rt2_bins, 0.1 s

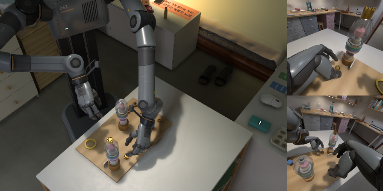R 518 -91 202, 14 34 -93, 91 -41 -1, 50, tips 17 13 123, 27 80 125, 6 80 124, -13 40 66. L 677 -28 68, -22 -58 -79, -97 20 13, 20, tips 17 -21 124, 26 -72 125, 6 -44 75, -13 -40 67. Camera 1372 -288 1279, -59 28 -76, 45 90 -1

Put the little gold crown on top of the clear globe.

0 128 123 126 131 129 117 121 128 128 128 128 128 128 128 128 128 128 128 128 129 126 125 128 128 128 201 128 128 128 128 128 128 128 128 128 128 128 128
